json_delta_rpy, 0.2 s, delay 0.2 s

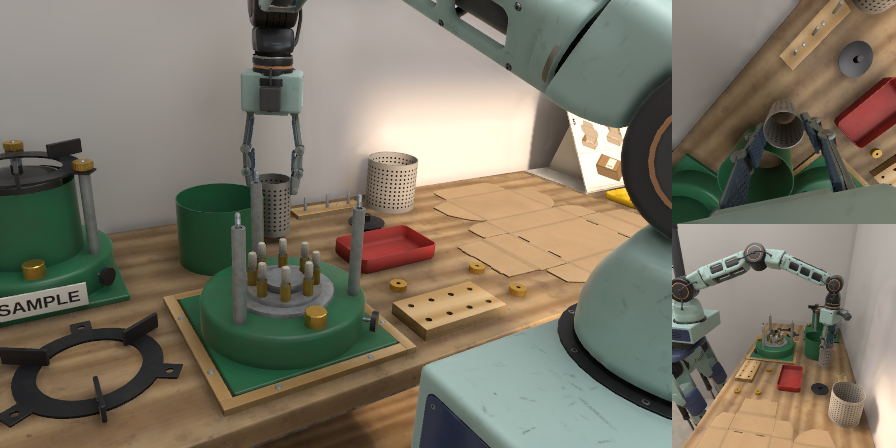R 695 5 107, 0 -1 -100, -49 -87 1, 60. Base. Camera -112 361 398, 79 -48 -39, -50 -87 5

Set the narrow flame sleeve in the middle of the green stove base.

{"arm": {"position": {"x": -40.0, "y": -4.1, "z": 19.5}, "grip": 0.35}}
